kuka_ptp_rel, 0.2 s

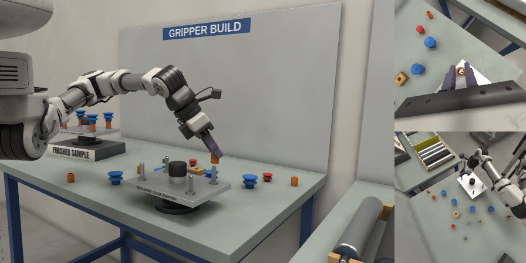R joints -34 106 75 131 100 75 -67, 618 -275 153, 46 -35 -82, -60 -80 0, 20. Torso joints 581. Base. Camera -42 -733 335, 77 61 -16, 62 -78 2

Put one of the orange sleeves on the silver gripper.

PTP_REL {A1 -0.09, A2 -0.32, A3 0.75, A4 0.48, A5 0.84, A6 -0.34, A7 -0.40}
GRIP(0.0)
